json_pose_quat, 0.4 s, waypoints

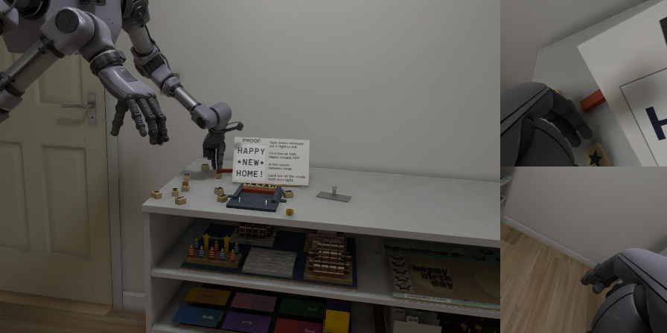R 430 -247 345, 0 0 -100, 100 0 0, 96, tips 15 -12 123, 26 105 124, 5 106 125, -16 106 122, -40 102 103. L 168 588 47, 15 -17 -97, 64 -73 23, 39, tips 15 -20 124, 23 -74 125, 5 -74 125, -11 -40 66, -27 -37 60. Base. Camera 1062 -1072 558, -40 88 -26, 90 42 4
{"right": {"position": [0.430, -0.247, 0.345], "rotation": [0.001, 0.707, 0.707, 0.002], "gripper": 0.096, "thumb": [0.015, -0.012, 0.123], "index": [0.026, 0.105, 0.124], "middle": [0.005, 0.106, 0.125], "ring": [-0.016, 0.106, 0.122], "little": [-0.040, 0.102, 0.103]}, "left": {"position": [0.168, 0.588, 0.047], "rotation": [0.108, 0.930, 0.349, 0.038], "gripper": 0.039, "thumb": [0.015, -0.020, 0.124], "index": [0.023, -0.074, 0.125], "middle": [0.005, -0.074, 0.125], "ring": [-0.011, -0.040, 0.066], "little": [-0.027, -0.037, 0.060]}, "base": [0.000, 0.000, 0.000]}

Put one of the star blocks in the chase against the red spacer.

{"left": {"position": [0.168, 0.588, 0.027], "thumb": [0.015, -0.019, 0.125], "middle": [0.005, -0.073, 0.125], "ring": [-0.011, -0.040, 0.067], "little": [-0.027, -0.038, 0.059]}}
